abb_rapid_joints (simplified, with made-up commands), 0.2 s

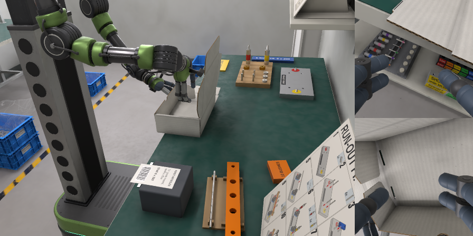R joints -5 2 85 61 -75 93, 495 -41 904, 8 35 -93, -14 -92 -36, 55, tips 0 -37 145, 12 35 147, -12 35 147. L joints -19 -23 69 161 -26 -48, 381 171 777, 81 22 -55, 33 -94 11, 55, tips 0 36 146, 12 -35 147, -12 -35 147. Torso joints 776. Base. Camera 800 -1048 1417, -29 81 -51, 95 30 -7
T_ROB_R: MoveAbsJ [-5.2,1.6,85.1,61.1,-75.0,92.8], v10, fine, tool0;
T_ROB_R: g_MoveTo 54.8;
T_ROB_R: Set_thumb [0.0,-36.7,145.2];
T_ROB_R: Set_index [11.5,35.2,146.6];
T_ROB_R: Set_middle [-11.5,35.1,146.7];
T_ROB_L: MoveAbsJ [-18.9,-23.5,68.6,160.7,-25.7,-47.7], v10, fine, tool0;
T_ROB_L: g_MoveTo 54.6;
T_ROB_L: Set_thumb [0.0,36.4,145.7];
T_ROB_L: Set_index [11.5,-35.2,147.0];
T_ROB_L: Set_middle [-11.5,-35.5,146.9];
Set_torso [775.8];
Set_base [0.0,0.0,0.0];

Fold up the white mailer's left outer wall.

T_ROB_R: MoveAbsJ [-5.0,3.1,76.0,63.7,-71.2,87.5], v200, fine, tool0;
T_ROB_R: g_MoveTo 55.0;
T_ROB_R: Set_thumb [0.0,-36.5,145.2];
T_ROB_R: Set_index [11.5,35.0,146.6];
T_ROB_R: Set_middle [-11.5,35.1,146.8];
T_ROB_L: Set_thumb [0.0,36.2,145.7];
T_ROB_L: Set_index [11.5,-34.9,147.0];
T_ROB_L: Set_middle [-11.5,-35.4,147.0];
Set_base [-0.1,0.0,0.0];
